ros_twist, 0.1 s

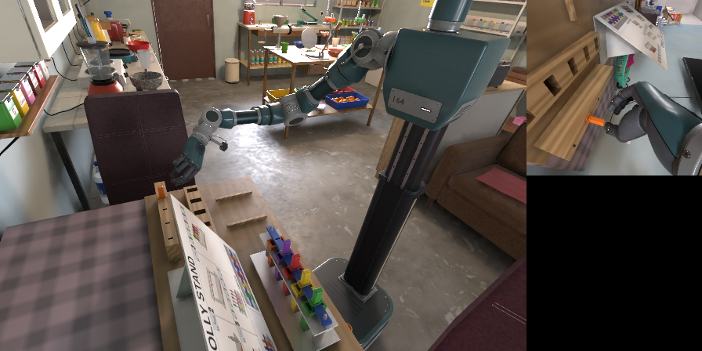R 616 -395 149, 77 -19 -60, 24 97 0, 21, tips 14 29 124, 23 64 126, 7 65 125, -10 40 66, -21 39 59. Camera 851 315 673, -52 -62 -58, -79 61 6

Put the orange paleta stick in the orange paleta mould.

twist: {linear: {x: 0.067, y: -0.016, z: -0.053}, angular: {x: 0.00, y: 0.00, z: 0.00}}
gripper: {position: 0.024}
thumb: {thumb_x: 0.004, thumb_y: -0.010, thumb_z: 0.000}
index: {index_x: 0.000, index_y: 0.009, index_z: 0.000}
middle: {middle_x: 0.000, middle_y: 0.010, middle_z: 0.000}
ring: {ring_x: 0.000, ring_y: 0.000, ring_z: 0.000}
little: {little_x: 0.000, little_y: 0.000, little_z: 0.000}
